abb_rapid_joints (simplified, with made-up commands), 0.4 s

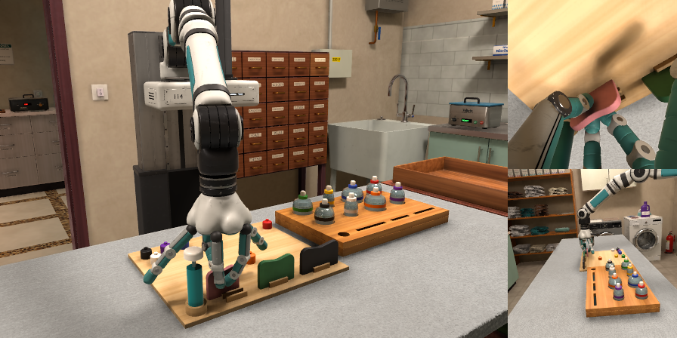R joints 12 78 47 0 55 -21, 753 -153 46, 0 0 -100, 99 15 0, 8, tips 0 -12 148, 113 -37 129, 7 9 148, -7 9 148, -113 -37 129. Torso joints 857. Base. Camera 1358 -375 382, -88 42 -23, 43 90 -1
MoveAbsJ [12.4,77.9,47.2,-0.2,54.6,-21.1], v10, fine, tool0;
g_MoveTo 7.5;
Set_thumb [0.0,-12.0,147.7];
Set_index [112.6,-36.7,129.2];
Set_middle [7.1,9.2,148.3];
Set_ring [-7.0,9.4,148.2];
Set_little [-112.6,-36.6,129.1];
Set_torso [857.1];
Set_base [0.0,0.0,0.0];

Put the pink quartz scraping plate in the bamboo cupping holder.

g_MoveTo 5.5;
Set_thumb [0.0,11.2,130.0];
Set_index [106.0,-34.3,134.8];
Set_middle [-6.5,-9.3,131.7];
Set_ring [7.0,-9.3,131.6];
Set_little [-106.0,-34.5,134.6];
Set_base [-0.1,0.0,0.0];
